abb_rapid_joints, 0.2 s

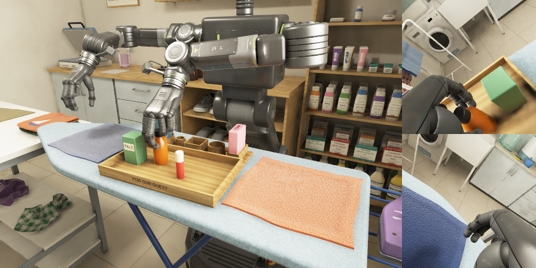R joints 41 92 -42 117 71 -51 38, 428 -419 988, 6 8 -99, 100 -7 5, 51, tips 15 14 124, 24 79 125, 7 80 125, -10 40 66, -22 39 60. L joints 93 12 -96 96 53 -82 91, 504 -38 958, 0 -1 -100, -100 -4 0, 32, tips 15 -24 124, 24 -69 126, 6 -71 125, -10 -40 62, -21 -39 56. Torso joints 304. Base. Camera 1017 378 1234, -81 -46 -37, -48 87 -2
T_ROB_R: MoveAbsJ [40.7,92.5,-41.6,117.0,71.2,-50.6,38.5], vmax, fine, tool0;
T_ROB_R: g_MoveTo 50.6;
T_ROB_R: Set_thumb [15.1,14.0,124.4];
T_ROB_R: Set_index [23.8,79.5,125.4];
T_ROB_R: Set_middle [6.5,79.7,125.3];
T_ROB_R: Set_ring [-9.8,40.2,66.2];
T_ROB_R: Set_little [-21.5,39.5,59.9];
T_ROB_L: MoveAbsJ [92.6,12.2,-96.4,95.8,52.7,-82.3,90.9], vmax, fine, tool0;
T_ROB_L: g_MoveTo 31.6;
T_ROB_L: Set_thumb [15.1,-23.6,124.4];
T_ROB_L: Set_index [23.6,-69.5,125.5];
T_ROB_L: Set_middle [6.2,-70.9,125.1];
T_ROB_L: Set_ring [-9.8,-40.1,62.5];
T_ROB_L: Set_little [-20.5,-39.2,56.1];
Set_torso [304.4];
Set_base [0.0,0.0,0.0];

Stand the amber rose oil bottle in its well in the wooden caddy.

T_ROB_R: MoveAbsJ [40.7,92.5,-41.6,117.0,71.1,-50.6,38.5], vmax, fine, tool0;
T_ROB_R: g_MoveTo 50.8;
T_ROB_R: Set_thumb [15.2,13.8,124.3];
T_ROB_R: Set_index [23.9,79.6,125.3];
T_ROB_R: Set_middle [6.6,79.9,125.4];
T_ROB_R: Set_ring [-9.8,40.2,66.3];
T_ROB_R: Set_little [-21.4,39.5,60.0];
T_ROB_L: MoveAbsJ [94.1,13.4,-94.9,97.9,54.3,-84.0,90.5], vmax, fine, tool0;
T_ROB_L: g_MoveTo 16.9;
T_ROB_L: Set_thumb [16.1,-36.4,121.3];
T_ROB_L: Set_index [22.7,-61.6,123.5];
T_ROB_L: Set_middle [6.2,-64.0,123.1];
T_ROB_L: Set_ring [-9.8,-40.1,59.5];
T_ROB_L: Set_little [-20.5,-39.2,54.1];
Set_base [0.0,-0.1,0.0];
